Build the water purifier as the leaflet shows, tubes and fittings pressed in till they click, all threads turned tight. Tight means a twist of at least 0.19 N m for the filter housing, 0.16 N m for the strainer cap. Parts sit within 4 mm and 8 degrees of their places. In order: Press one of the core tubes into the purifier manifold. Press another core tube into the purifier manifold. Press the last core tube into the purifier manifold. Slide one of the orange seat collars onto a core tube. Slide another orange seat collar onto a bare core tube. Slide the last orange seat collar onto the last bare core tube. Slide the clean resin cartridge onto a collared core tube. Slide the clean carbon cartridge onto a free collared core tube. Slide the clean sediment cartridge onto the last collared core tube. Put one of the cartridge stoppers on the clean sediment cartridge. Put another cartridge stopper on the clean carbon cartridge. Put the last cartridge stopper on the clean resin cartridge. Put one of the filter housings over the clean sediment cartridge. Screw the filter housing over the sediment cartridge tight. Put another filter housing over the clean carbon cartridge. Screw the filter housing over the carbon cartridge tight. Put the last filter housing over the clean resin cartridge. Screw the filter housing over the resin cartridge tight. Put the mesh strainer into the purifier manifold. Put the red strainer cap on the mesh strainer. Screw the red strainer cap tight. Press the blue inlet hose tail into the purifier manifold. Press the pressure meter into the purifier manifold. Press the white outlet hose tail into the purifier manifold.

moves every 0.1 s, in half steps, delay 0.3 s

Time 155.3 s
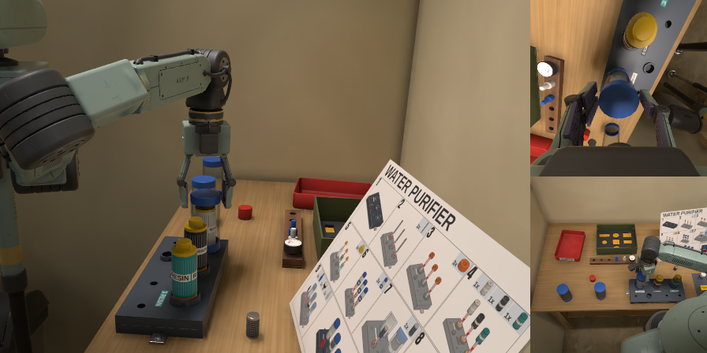C516 R475581474500600500405500468068e438531393

R500500500500384498500e498496502
R500500500500382500500e500500500
R500500500500384500500e500500500
R500500500500384500500e498494500
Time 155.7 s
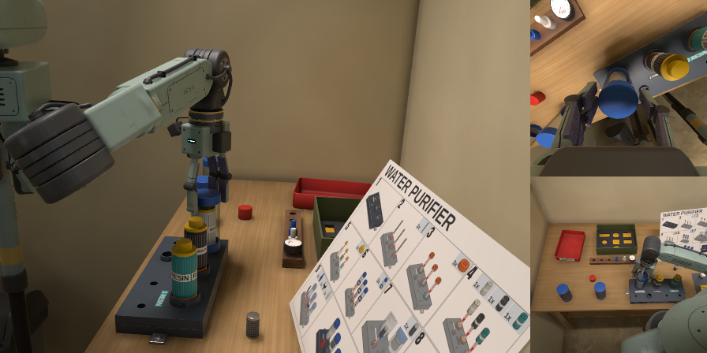C516 R475581474500600500457500410068e442539392

R500500500500382500500e504504499
R500500500500382500500e504506499
R500500502500382500500e500498500
R500500500500384500500e498496500
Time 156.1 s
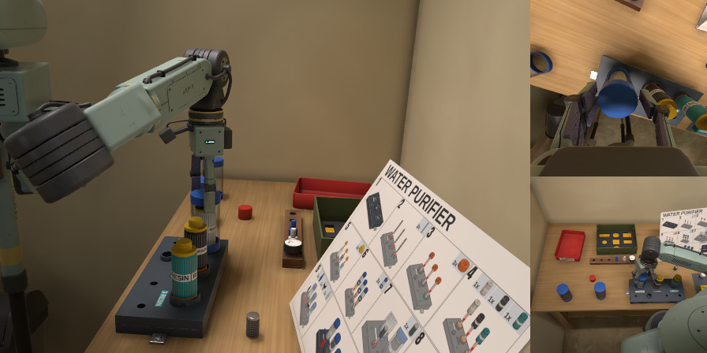C516 R475581474500600500538500407068e442539392

R500500500500382500500e502502500
R500500500502382500500e500502500
R500500500500382500500e496492499
R500500500500384500500e496492501
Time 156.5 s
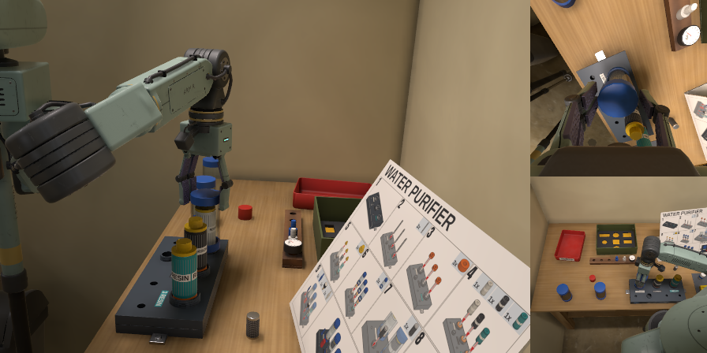C516 R475581474499600500594501466068e442539392

R500500500500386500500e500500498
R500500500502384500500e498500498
R500500500502384500500e502506500
R500500500500382500500e504506499
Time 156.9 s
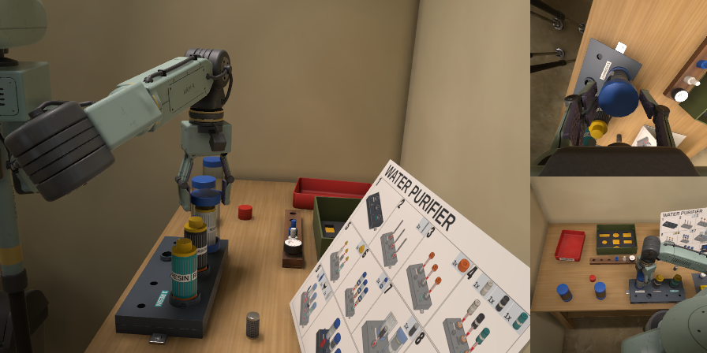C516 R475581474499600500588501547068e442538392

R500500500500382498500e502504500
R500500500500386498500e496494499
R498500500500386500500e504506499
R500500500500394500500e502502500
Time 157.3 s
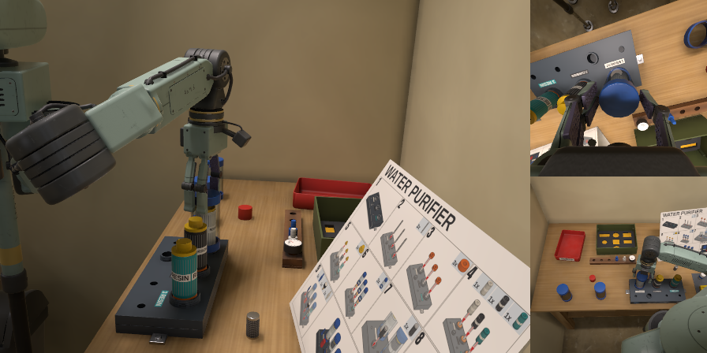C516 R475581474499600500524500597068e443540392

R500500500500410500500e506510499
R500500500500442500460
R500500500500472500460
R502500500500492500460
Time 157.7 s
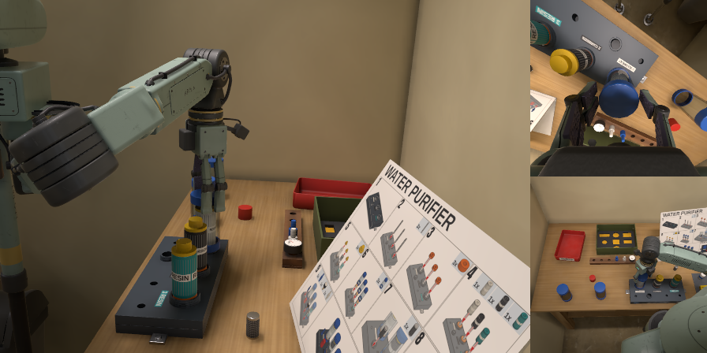C516 R476581474500600500441500580068e443540392

R500498500500500500460
R500500500500502500460
R502500498500502500490
R502500500500500500490
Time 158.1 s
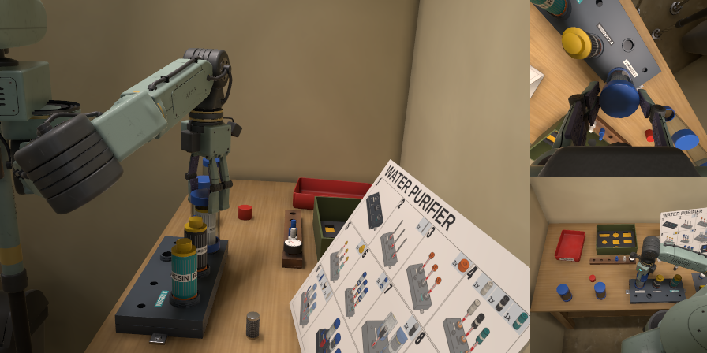C516 R475581474500600500426500567056e445542392

R502500500500500500490
R502500500500516500500e492486500
R502500498500542500500
R502500498500572500500e471456500
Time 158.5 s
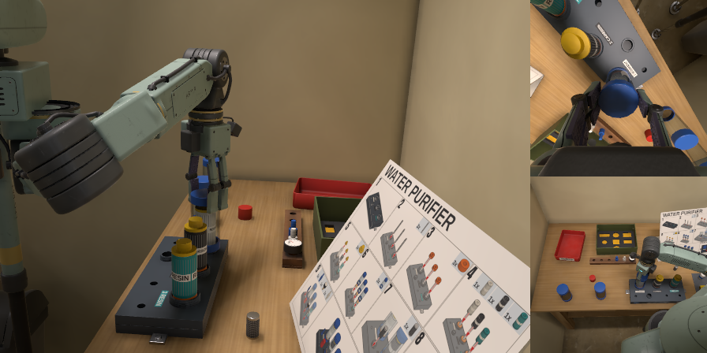C516 R475580474500600500426500567056e445542392

R502500498500596500500e462440504
R502500498500612500500
R502500498500616500500e475462505
R502500498500620500500e490486502
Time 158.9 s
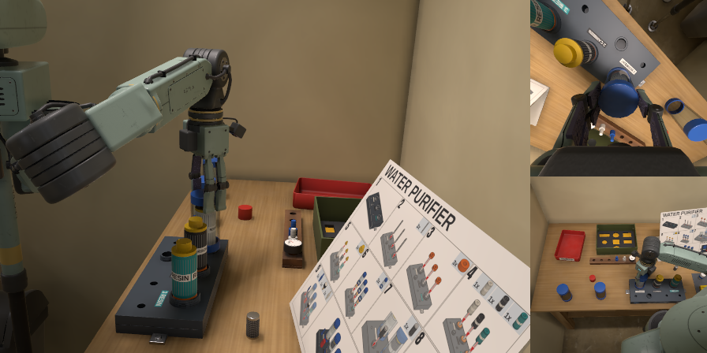C516 R475581474500600500446500584055e442538392

R502500498500618502500e498498500
R502500498500620502500e498498502
R502500498500622502500e498500500
R502500498498620500500e502502500
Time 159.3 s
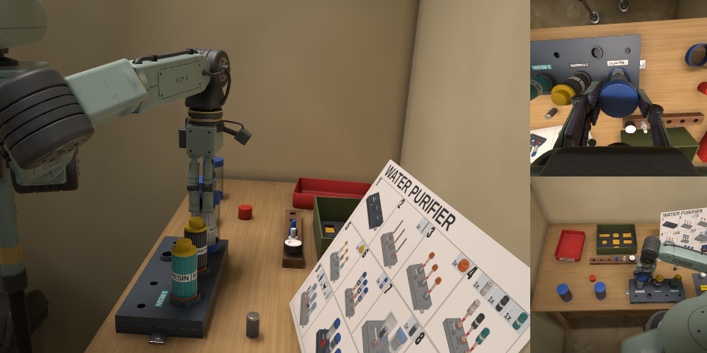C516 R475581474500600500533500595055e436529393

R502500498498618500500e510512498
R502500498498620502500e505508497
R500500498498620502500e500498500
R500500498500618502500e498498500
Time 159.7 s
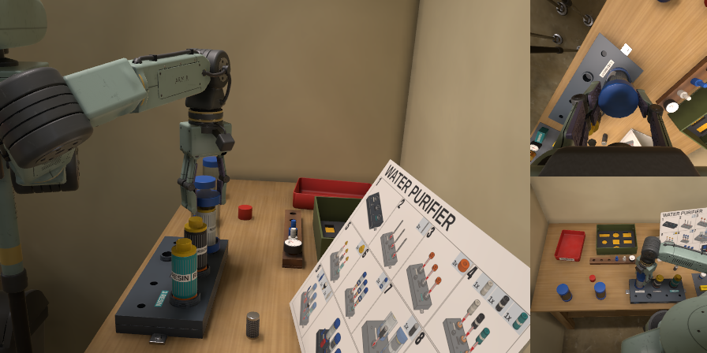C516 R475581474500600500592500540055e437530393

R500500498500620502500e504506499
R500500498500618502500e502504500
R500500498500618502500e498498500
R500500498500620502500e498500500
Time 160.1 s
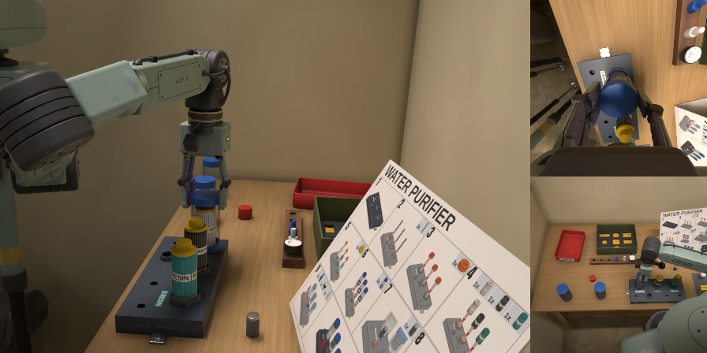C516 R475581474500600500591500458055e437530393

R500500498500618502500e504506499
R500500498500618502500e504506499
R500500498500620502500e498498500
R500500498500620502500e498498500
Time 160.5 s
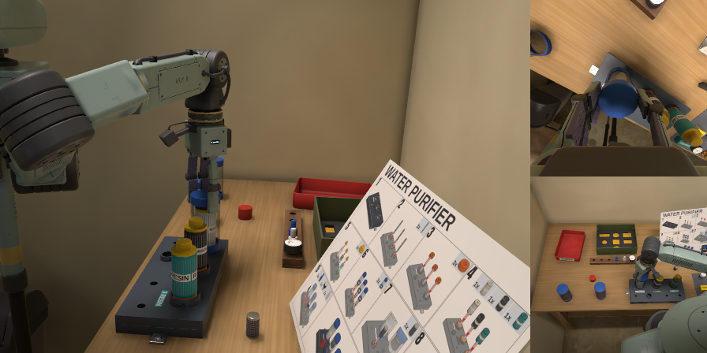C516 R475581474500600500531500405055e437530393

R500500498500618502500e502506498
R500500498502620502500e502508498
R500500500502620502500e496498499
R500500500500610500500
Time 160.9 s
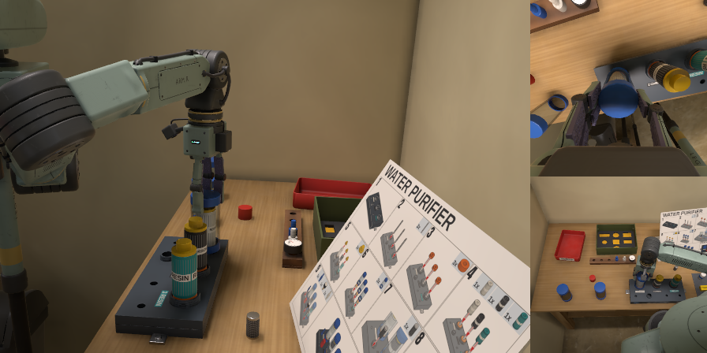C516 R475581474500600500450500413055e437530393

R500500500500592500500e486480503
R500500500500562500500e498500498
R502500498500530500500
hold
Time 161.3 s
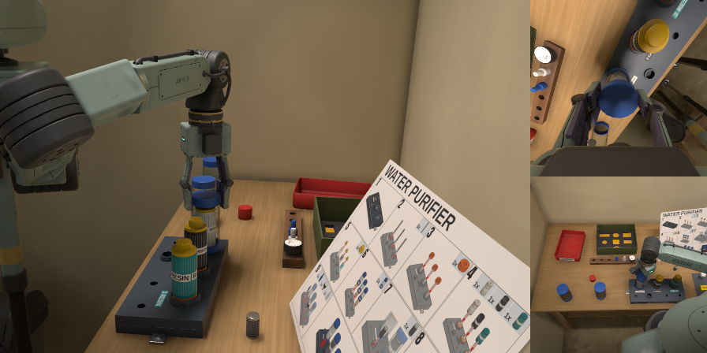C516 R475581474500600500406500467055e436528393

hold
R502500500500500500512
hold
hold
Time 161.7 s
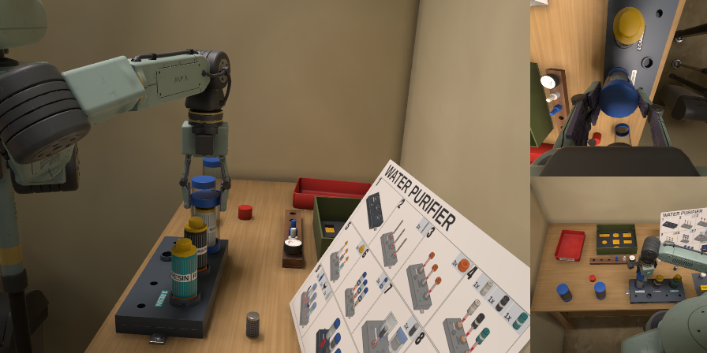C516 R475581474500600500400500494055e435528393

hold
R498500500500494500500
R498500500500472500500
R500500500500444500500
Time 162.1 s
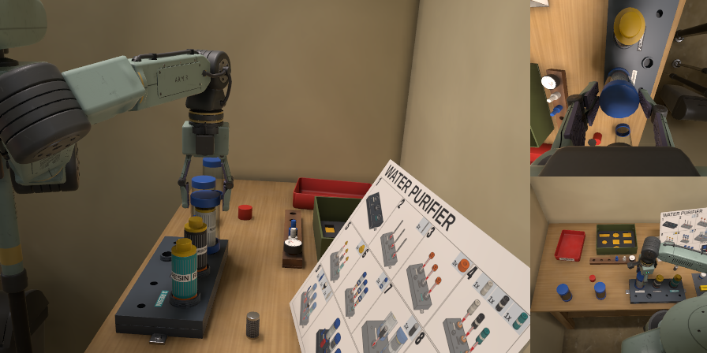C516 R476581474500600500400500494068e435528393

R500500500500414500500
R500500500500396500500e534556495
R500500500500384500500e522536498
R500502500500384500500e508512500
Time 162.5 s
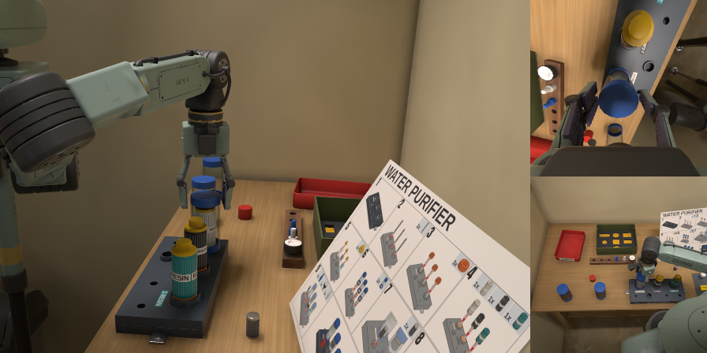C516 R475581474500600500405500468068e439534392

R500500500500384500500e504504501
R500500500500384500500e502502500
R500500500500382500500e498496498
R500500500500382500500e496492501
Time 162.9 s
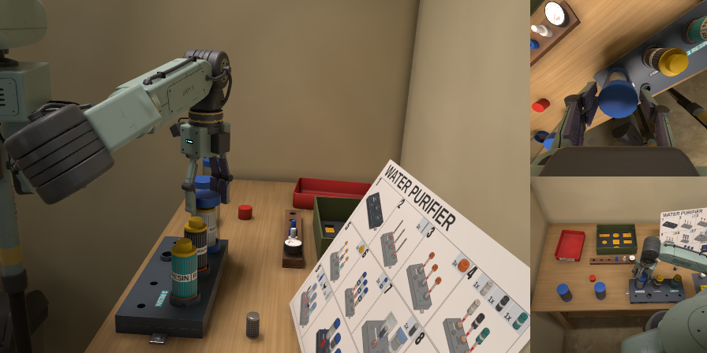C516 R475581474500600500457500409068e442540392

R500500500500382500500e500498500
R500500500500382500500e500500498
R500500500502382500500e496496499
R500500500502384500500e502506500
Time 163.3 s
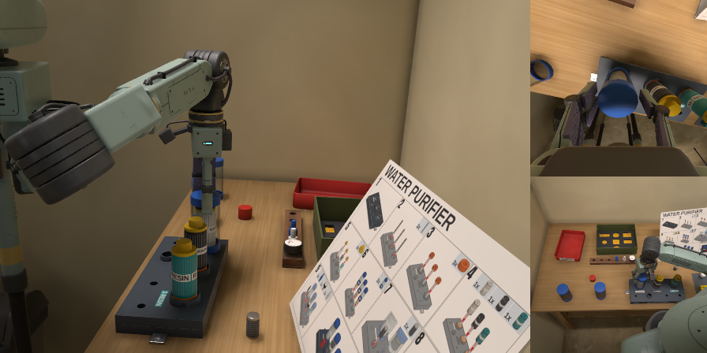C516 R475581474499600500538500408068e442539392

R500500500500384500500e506508501
R500502502500384498500e502498502
R500500500500382498500e496492501
R500500500500382500500e498494500
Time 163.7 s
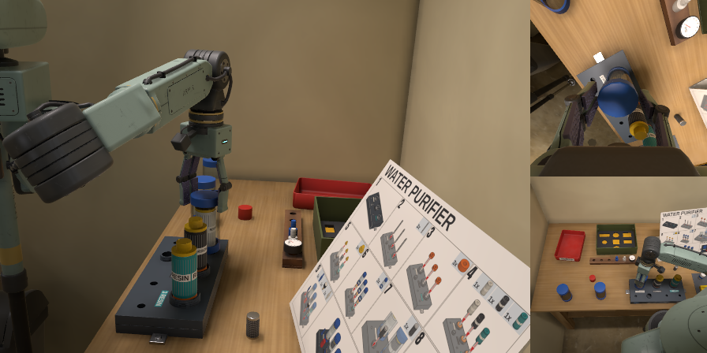C516 R475581474499600501590501457068e442539392

R500500500500382500500e500500500
R500500500502382500500e496496501
R500500500502384500500e502506500
R500500500500384500500e506508501
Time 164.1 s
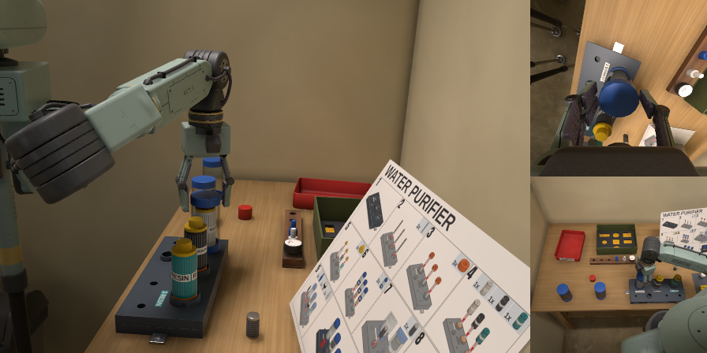C516 R475581474499600500588501548068e443539392

R500500500500382500500e502500502
R500500500500384500500e496494499
R500500500500384500500e498496498
R500500500502388500500e498500498
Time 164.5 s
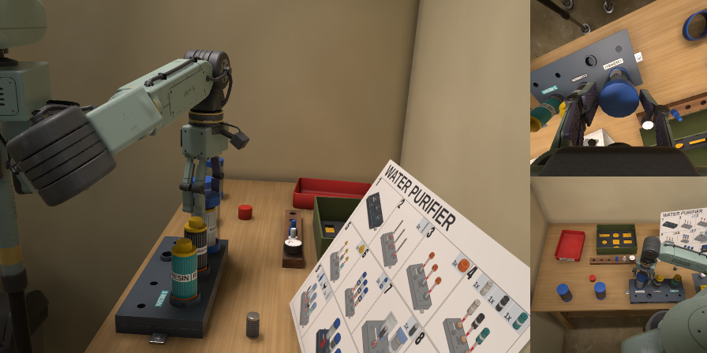C516 R475581474499600500533500594068e443540392

R500500500502404500500e506514499
R500500500500422500460
R500500500500456500460
R502500500500484500460
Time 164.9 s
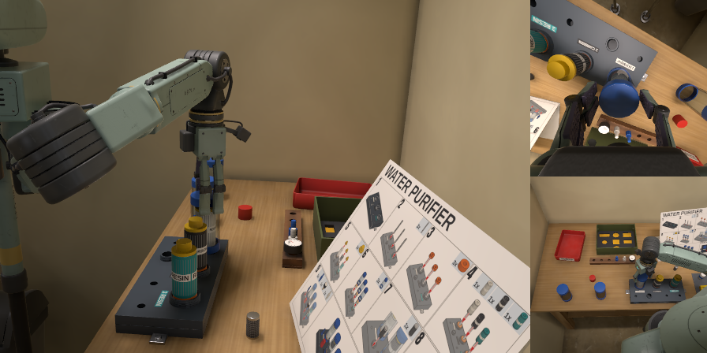C516 R475581474499600500446499584068e443540392

R500500500500498500460
R502500498500500498490
R502500498500502498490
R502500498500502500490
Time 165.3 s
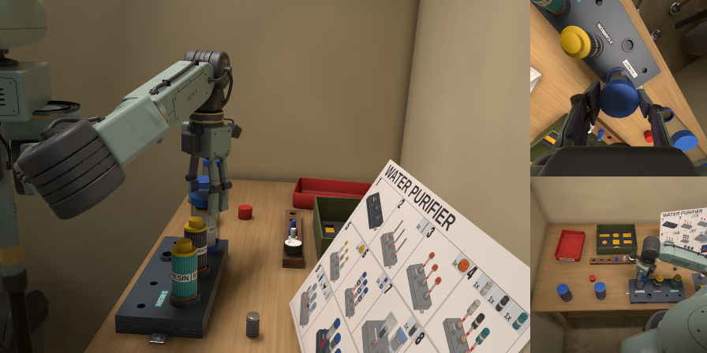C516 R475581474499600500425499566056e445544392

hold
R502500498498506500500
R502500498498528500500e490478500
R502500498498556500500
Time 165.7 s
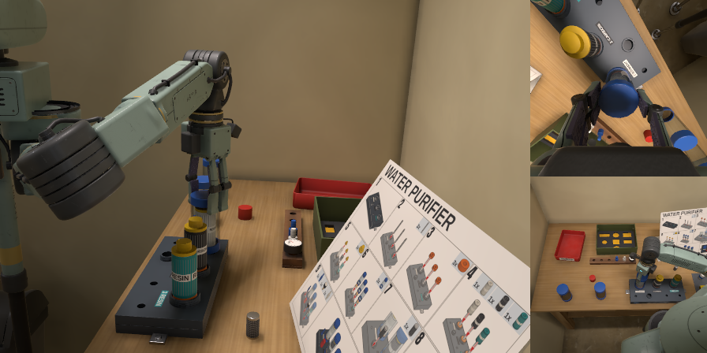C516 R475581474499600501425499566056e445544392

R502500498498586500500e467444500
R502500498498606500500e458430504
R502502498498620500500
R502502498498622500500e477460507
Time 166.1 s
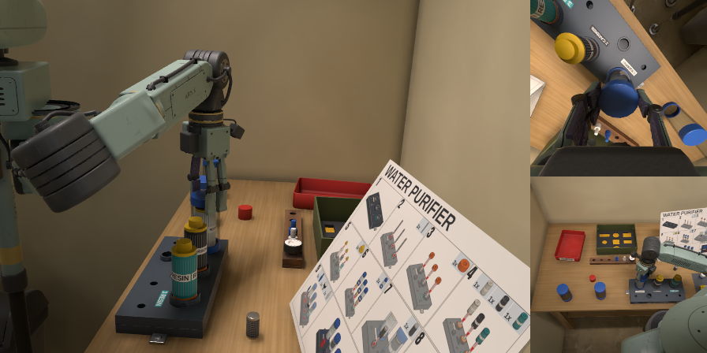C516 R475581474499600501444499583055e442538392

R502502498498620500500e496490503
R502502498498620502500e504502501
R502502498498622502500e500496502
R502500498498618502500e498494502
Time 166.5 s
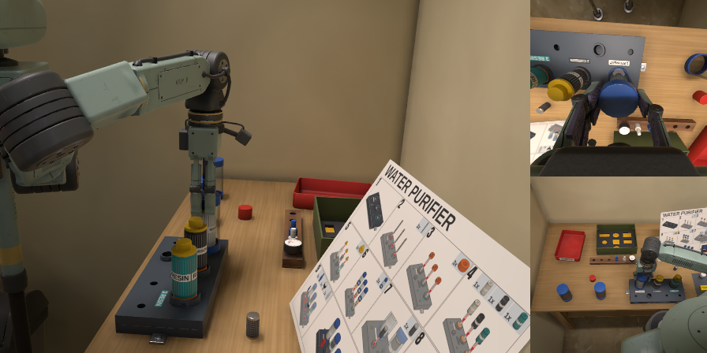C516 R475581474500600501511499599055e436530393

R500502498498618502500e502500502
R500502498498622502500e504502501
R500502498498618502500e502498502
R500502498498620502500e502498502
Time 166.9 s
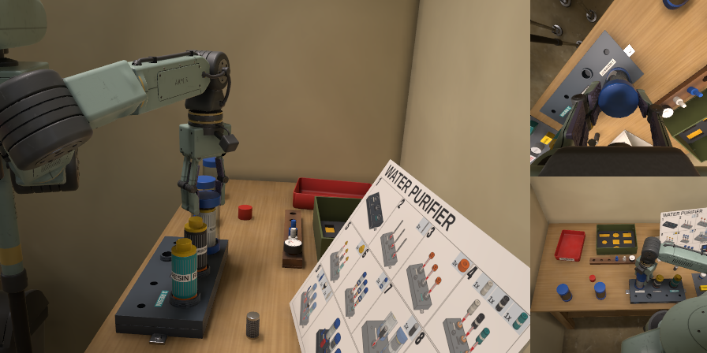C516 R475581474500600501587500549055e436530393

R500502498500622502500e502502500
R500502498500622502500e502504500
R500502498501620504500e500500500
R500502498501618504500e498498500
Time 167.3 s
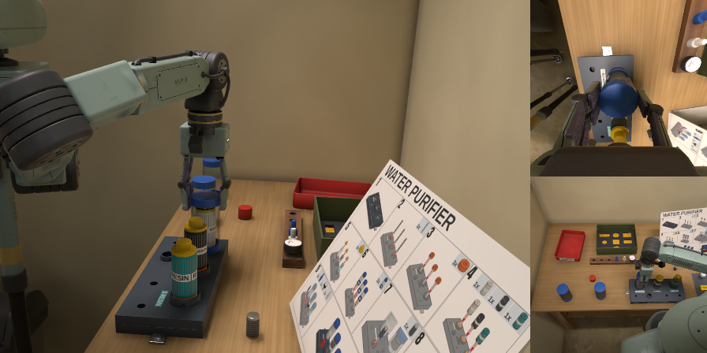C516 R475582474501600500598499479055e436530393

R500502498500620502500e502504500
R500502498502618502500e504512497
R500502498502618502500e500504498
R500502498502620502500e498502498
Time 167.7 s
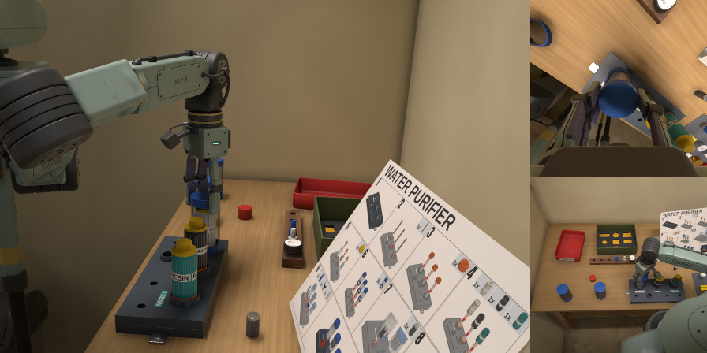C516 R475582474501600500549499413055e436529393

R500502498502622502500e500506498
R500502498502620502500e502510498
R500502498502620500500e498504498
R500502498502614500500e496502499
